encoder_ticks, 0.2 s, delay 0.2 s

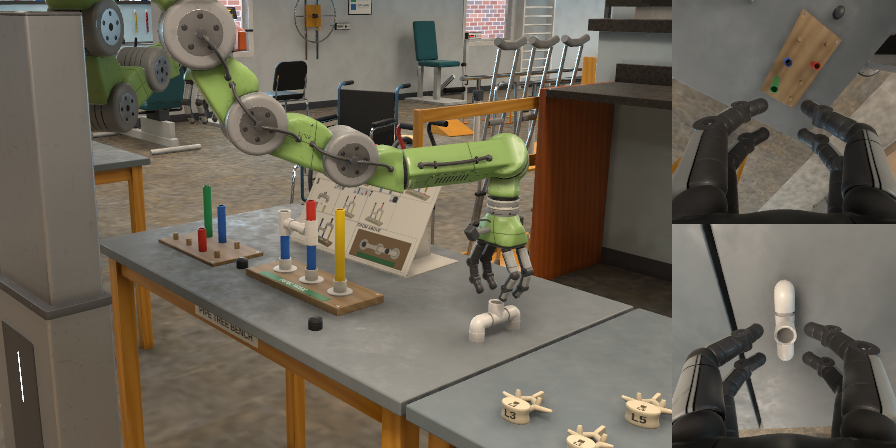R joints 25 31 25 37 143 114 32, 581 -433 943, 0 0 -100, 8 100 0, 41, tips 18 -28 146, 18 29 147, -18 29 146, -18 -29 146. L joints 32 18 82 18 73 -162 68, 506 460 1186, 0 0 -100, -88 -47 0, 33, tips 18 25 146, 18 -25 147, -18 -24 147, -18 24 147. Torso joints 839. Base. Camera -622 -1326 1467, 64 72 -26, 75 -66 0
2335,2400,2329,2472,3670,3345,2411,41,18,-28,146,18,29,147,-18,29,146,-18,-29,146,2412,2248,2984,2251,2874,207,2825,33,18,25,146,18,-25,147,-18,-24,147,-18,24,147,839,0,0,2048

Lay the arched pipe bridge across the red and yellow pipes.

2334,2404,2307,2471,3685,3314,2432,41,18,-29,146,18,29,146,-18,28,146,-18,-29,146,2411,2250,2982,2252,2873,208,2825,33,18,25,146,18,-25,147,-18,-24,147,-18,24,147,839,0,0,2048
